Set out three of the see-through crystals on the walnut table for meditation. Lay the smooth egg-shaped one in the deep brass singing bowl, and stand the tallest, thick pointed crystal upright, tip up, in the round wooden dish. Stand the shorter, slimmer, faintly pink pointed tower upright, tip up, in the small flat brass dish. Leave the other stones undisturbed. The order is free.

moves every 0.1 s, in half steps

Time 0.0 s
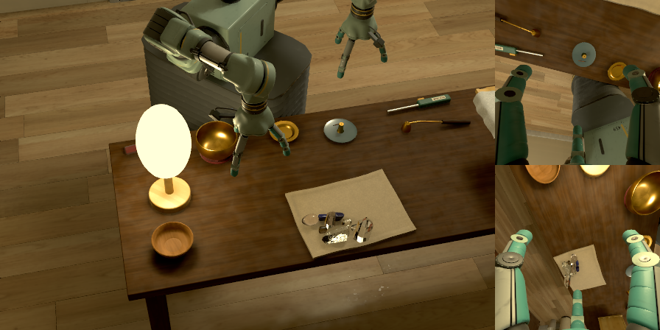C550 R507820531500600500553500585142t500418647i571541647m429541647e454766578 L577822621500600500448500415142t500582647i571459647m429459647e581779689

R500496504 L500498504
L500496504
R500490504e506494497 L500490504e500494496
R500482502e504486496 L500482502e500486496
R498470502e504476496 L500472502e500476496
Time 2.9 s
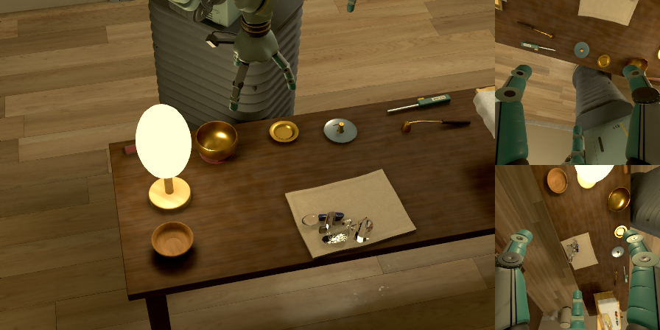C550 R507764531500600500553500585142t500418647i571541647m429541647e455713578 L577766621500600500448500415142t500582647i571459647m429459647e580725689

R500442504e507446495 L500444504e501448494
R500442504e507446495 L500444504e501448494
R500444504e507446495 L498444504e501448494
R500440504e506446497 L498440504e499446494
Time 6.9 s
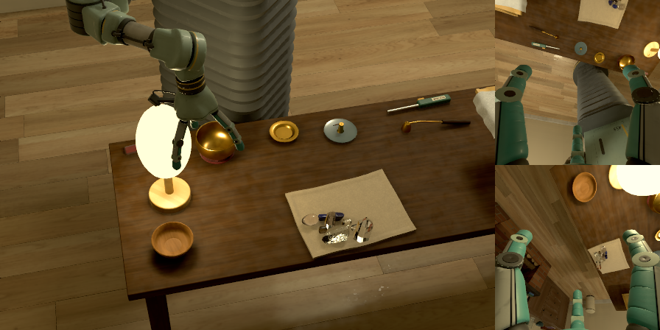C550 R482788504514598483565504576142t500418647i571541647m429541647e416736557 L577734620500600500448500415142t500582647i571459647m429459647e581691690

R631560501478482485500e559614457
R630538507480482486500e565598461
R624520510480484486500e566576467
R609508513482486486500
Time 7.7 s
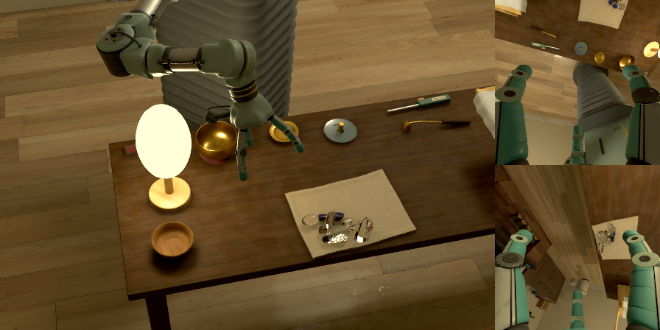C550 R513795506529591470554510583142t500418647i571541647m429541647e432758549 L577734620500600500448500415142t500582647i571459647m429459647e581691690

hold
hold
hold
hold
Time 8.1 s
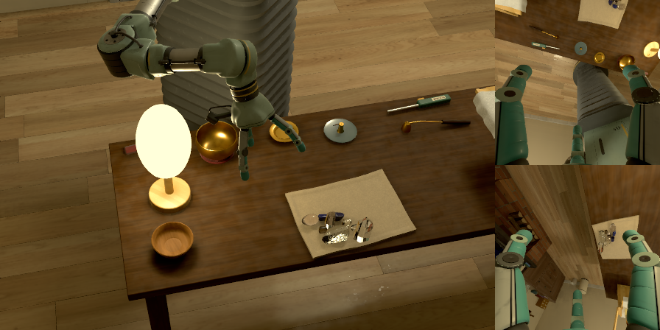C550 R514795506529591470554510584142t500418647i571541647m429541647e433758549 L577734620500600500448500415142t500582647i571459647m429459647e581691689

hold
R497494506
hold
hold
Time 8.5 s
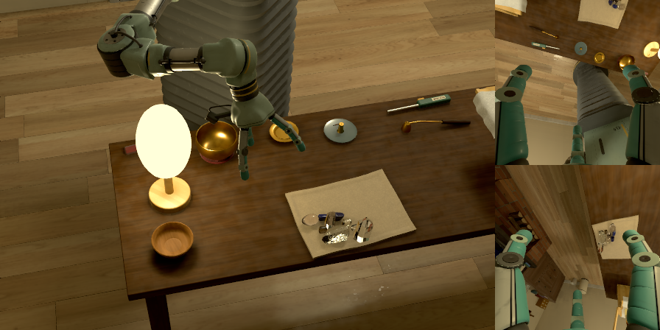C550 R514795506529591470554510584142t500418647i571541647m429541647e432758549 L577734620500600500448500415142t500582647i571459647m429459647e581691689

hold
hold
R515508506t500507500i494497500m506497500
R533524508t500512500i490494500m510494500
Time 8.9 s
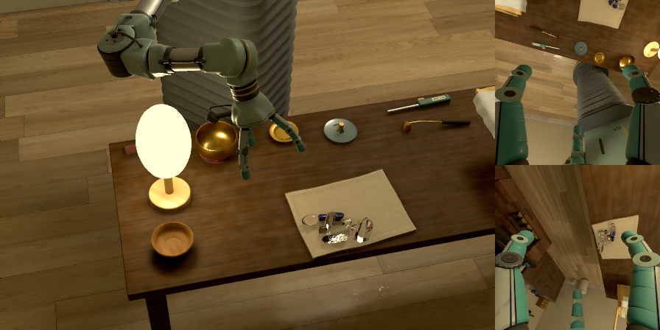C550 R514796506529591470554510584139t500423647i567539647m433539647e433758549 L577734620500600500448500415142t500582647i571459647m429459647e581691689

R559548511t500511500i490494500m510494500
R581566511t500509499i491495499m509495499
R599582513500502500500t500506500i491495500m509495500
R607588516t500505500i490494500m510495500
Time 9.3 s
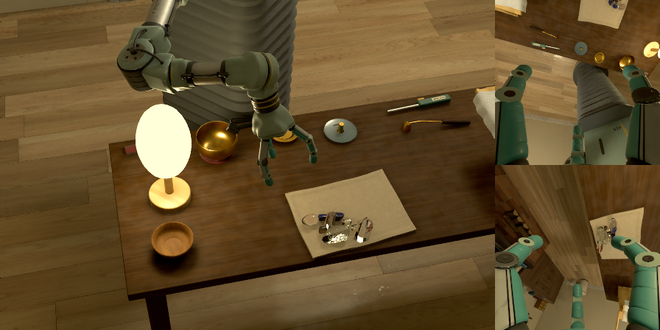C550 R527807508529591470554510583111t500435647i554531647m446531647e443767547 L577734620500600500448500415142t500582647i571459647m429459647e581691689

R611590517t500505500i490494500m510494500
R611590517t500507500i490494500m510494500
R611592517t500508500i490494500m510494500e604552506
R611592519498502498500t500508500i490494500m510494500e604540508
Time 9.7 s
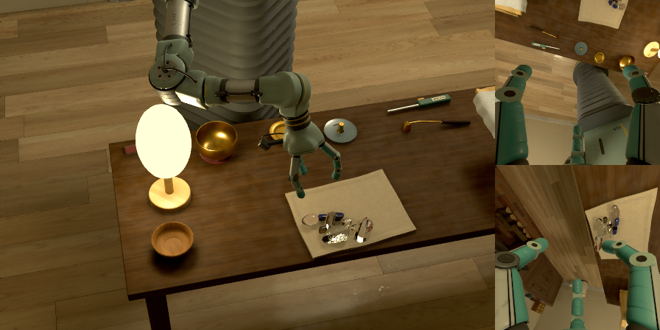C550 R545822510529591471555510583087t500443647i542524647m458524647e459777547 L577734620500600500448500415142t500582647i571459647m429459647e581691689

R611592517t500508500i490494500m510494500e605532512
R611592517t500509500i490495500m510494500e611528517
R609594517t500509500i495497500m505497500e618526522
R609594517t500512500i496498500m504498500e617528532
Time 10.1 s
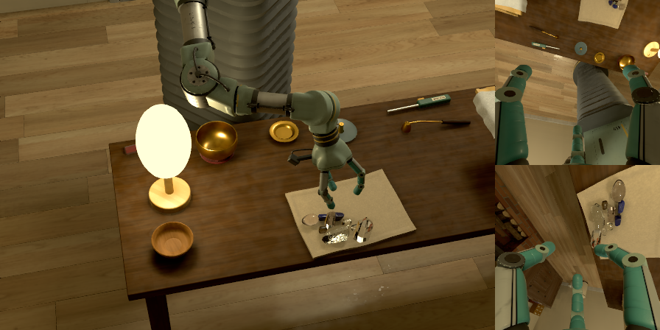C550 R563838512529591470555510583064t500455647i533519647m467519647e476782549 L577734620500600500448500415142t500582647i571459647m429459647e581691689

R603594516t500508500i499499500m501499500e620528538
R595592515t500508498i487492496m513492496e620526546
R573582512t500503500i499499500m501499500e601526546
R551566510t500508498i492495497m509495497
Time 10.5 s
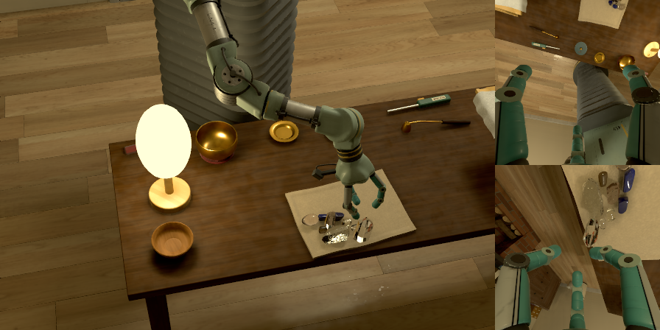C550 R578853514529591470555510583049t500463646i526515646m474515646e494786556 L577734620500600500448500415142t500582647i571459647m429459647e581691689

R527542507t500501501i505503502m495503502
Ri505503501m495503501
Rt500498501
hold
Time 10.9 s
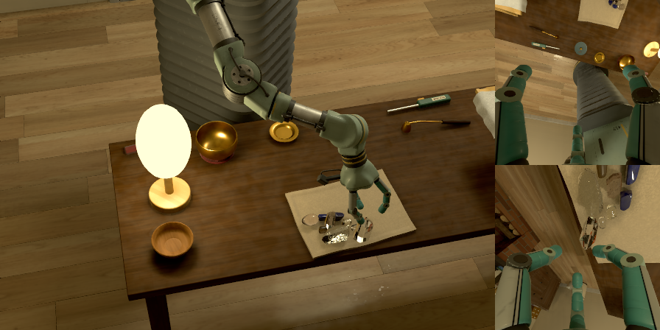C550 R580857514529591470555510583055t500465647i531517646m469517647e499788559 L577734620500600500448500415142t500582647i571459647m429459647e581691689

hold
hold
R500510504
R500526504
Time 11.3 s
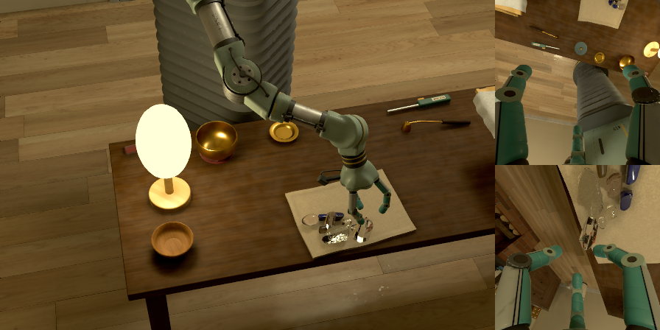C550 R580858514529591470555510583055t500465647i531518646m469518647e499788559 L577734620500600500448500415142t500582647i571459647m429459647e581691689

R500546504498498500500
R500558504
R498562504
R500558504
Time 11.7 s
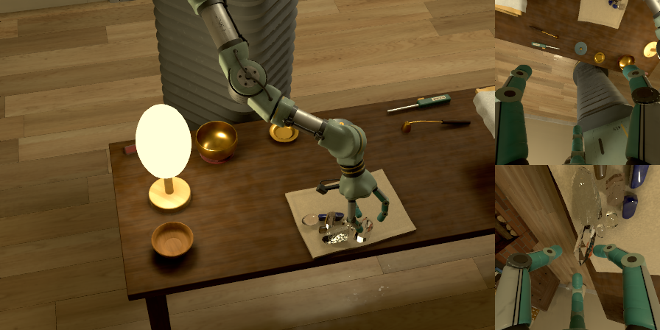C550 R581867514530591469555510583055t500465647i531518646m469518647e502792563 L577734620500600500448500415142t500582647i571459647m429459647e581691689

R498548504
R498538504
R498522504
R498508504
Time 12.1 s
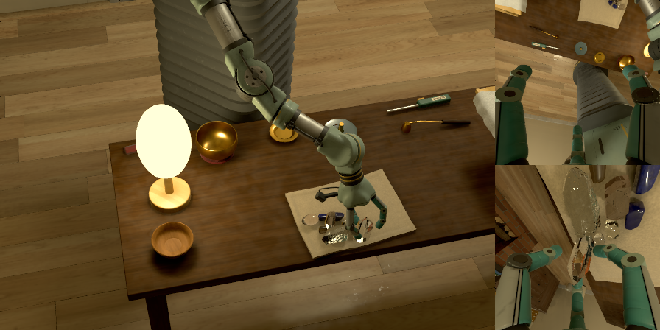C550 R581874514530590469555510583055t500465647i531518646m469518647e506795567 L577734620500600500448500415142t500582647i571459647m429459647e581691689

hold
hold
hold
hold
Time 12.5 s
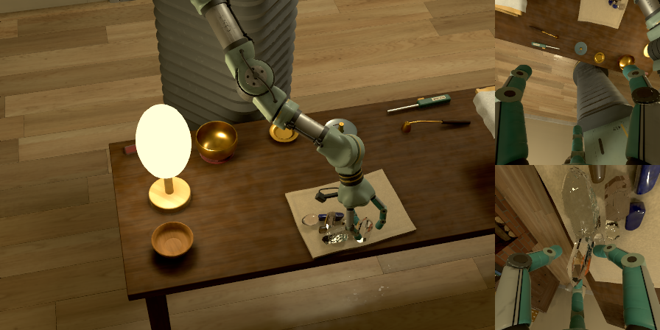C550 R581874514530590469555510583055t500465647i531518646m469518647e507795567 L577734620500600500448500415142t500582647i571459647m429459647e581691689

hold
R497492506
hold
hold
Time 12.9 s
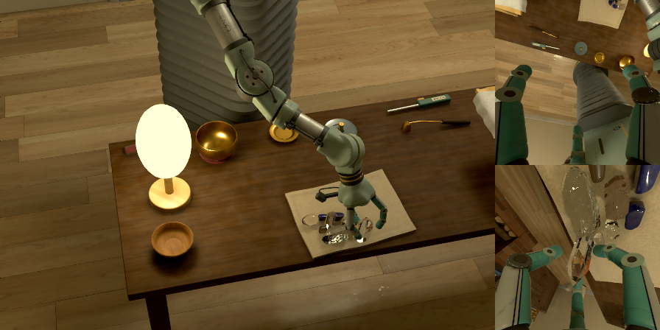C550 R581874514530590469555510583055t500465647i531518646m469518647e506795567 L577734620500600500448500415142t500582647i571459647m429459647e581691689

hold
hold
Rt500508500i493496500m507496500
Rt500512500i490494500m510494500
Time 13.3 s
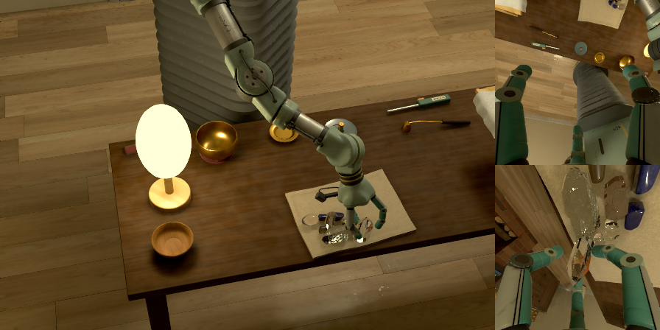C550 R581874514530590469555510583047t500469647i528516647m472516647e506795567 L577734620500600500448500415142t500582647i571459647m429459647e581691689

Rt500512500i490494500m510494500
Rt500502500i498499500m502499500
Rt500502499i495498498m505498498
Rt500506497i490495495m510495495
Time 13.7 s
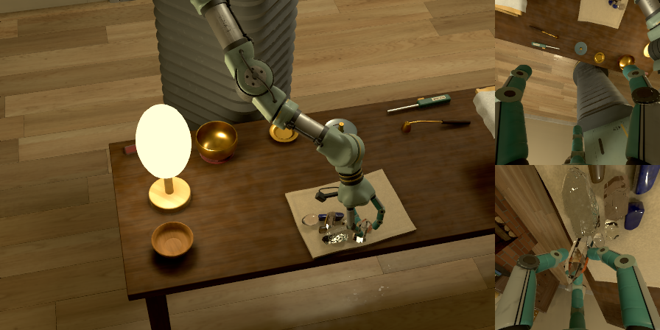C550 R581874514530590469555510583034t500476646i522512646m478512646e506795567 L577734620500600500448500415142t500582647i571459647m429459647e581691689

Rt500510497i488493495m513493495
Rt500509497m511494496
R498482504
R498462504
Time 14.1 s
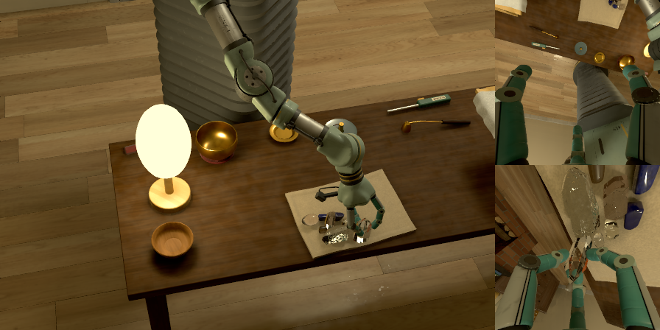C550 R580873514529591469555510583030t500477646i520512646m480512646e506795567 L577734620500600500448500415142t500582647i571459647m429459647e581691689

R494432503500496502500m509493496
R488398503500488504500
R471374503501482506500t500509497m509492496
R449366502503476508500t500511496i488493495m511492495
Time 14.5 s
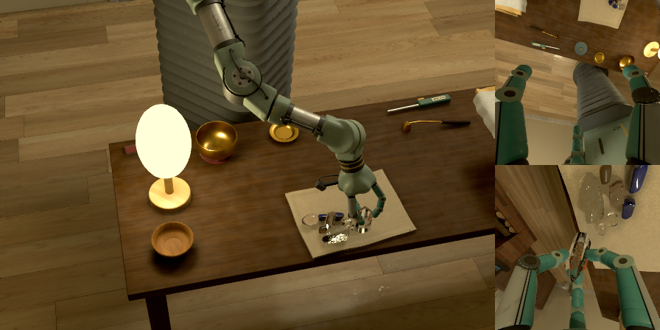C550 R578858514529591471549511586030t500477646i520511645m480512646e499790560 L577734620500600500448500415142t500582647i571459647m429459647e581691689

R424376499503472508500t500512495i487492494m513491494
R396398498503468510500t500513494m514491493
R374428495503468510500
R358460496503468508500
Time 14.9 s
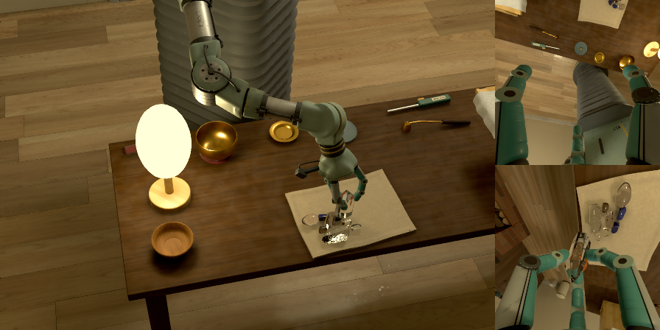C550 R563843513529593477534513593029t500477646i519511646m481512646e481780550 L577734620500600500448500415142t500582647i571459647m429459647e581691689

R352484495503468508500
R348500494503466506500
R348506494503466506500
R348508493503466506500i487491493m513490493
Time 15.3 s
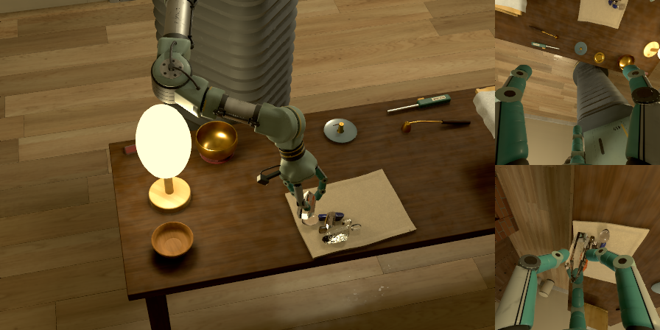C550 R539844512529594483516512598029t500477646i519511646m481512646e459776547 L577734620500600500448500415142t500582647i571459647m429459647e581691690

R350508493503468506500
R350508493503468506500
R350508493504468504500
R350508493504468504500
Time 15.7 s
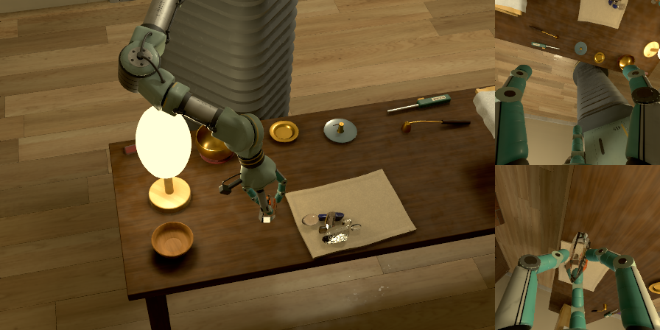C550 R515846510528595490498511599029t500477646i519511645m481512646e441769548 L577734620500600500448500415142t500582647i571459647m429459647e581691690

R350510493504468502500
R350510493502468502500i487491494m512489494
R348510493502468502500
R348510493502468502500
